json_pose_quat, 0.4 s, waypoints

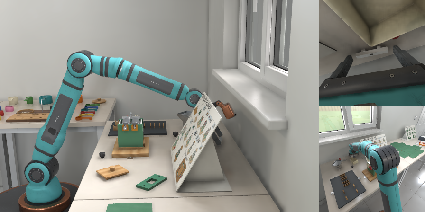R 943 123 15, 52 2 -85, -3 100 0, 108. Camera 1094 -1551 586, -25 94 -24, 97 25 -2
{"arm": {"position": [0.943, 0.123, 0.015], "rotation": [0.271, -0.014, 0.963, 0.004], "gripper": 0.108}}

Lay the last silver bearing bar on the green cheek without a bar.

{"arm": {"position": [0.944, 0.124, 0.014], "gripper": 0.044}}
